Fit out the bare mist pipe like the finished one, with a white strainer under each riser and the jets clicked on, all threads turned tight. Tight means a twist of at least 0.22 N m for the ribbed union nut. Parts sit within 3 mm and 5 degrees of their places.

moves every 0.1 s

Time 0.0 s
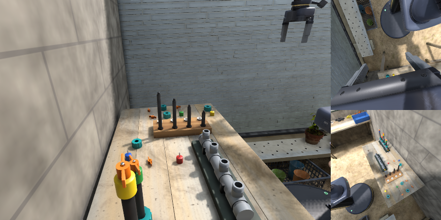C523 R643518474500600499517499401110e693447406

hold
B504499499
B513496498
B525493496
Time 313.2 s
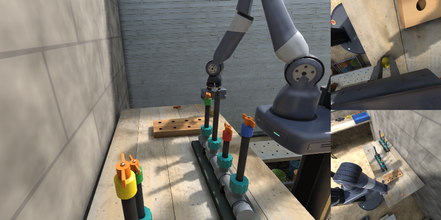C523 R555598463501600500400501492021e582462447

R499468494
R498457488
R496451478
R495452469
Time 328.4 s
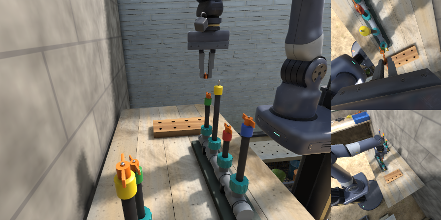C523 R529533387501600501400501509013e605450416

R511471448499485500500
R509481454499488500500
R508492463500491500500
R505502477500495500500
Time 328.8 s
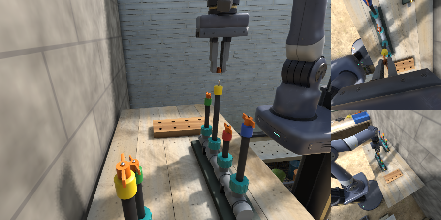C523 R532527369500600501400501492013e605450411

R502507490499497500500
R501506498
hold
hold
R500500501
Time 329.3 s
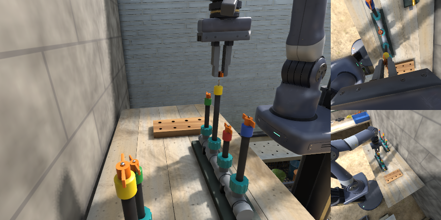C523 R533529367501600500400501490013e604451410

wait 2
R500500502
hold
R500499502
hold
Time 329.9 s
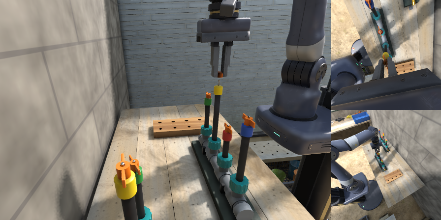C523 R532529367501600500400501490013e604451410

hold
hold
R501501501
R501503501
R501504501
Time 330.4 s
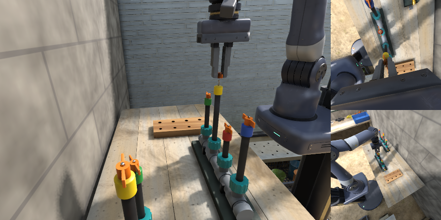C523 R533530368501600500400501490013e604451410

R500504501
R500504501
R500505501
R501505501
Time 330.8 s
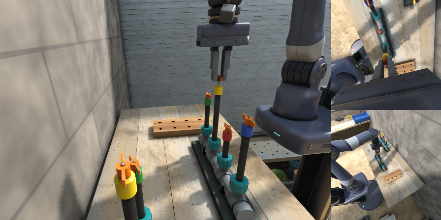C523 R533532368501600500400501490013e603451409

R501505501
R500503501
R500503501
R500504501
